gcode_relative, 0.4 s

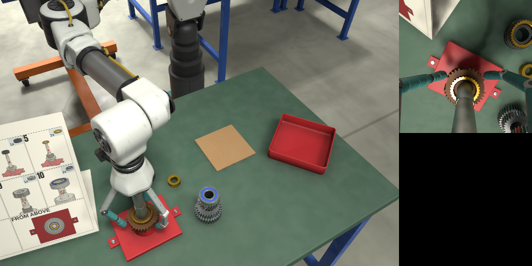R 724 -454 59, 0 0 -100, 1 100 0, 76, tips 0 -45 199, 38 22 199, -39 22 199. Base. Camera 1122 -508 765, -59 30 -75, 46 89 -1

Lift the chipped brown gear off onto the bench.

G91 G1 X0.0 Y0.0 Z0.0 A0.0 B0.0 C0.0 S57.3
M100 (thumb) 0.0 6.5 -1.0
M100 (index) -9.4 -5.8 -1.4
M100 (middle) 10.3 -5.8 -1.7
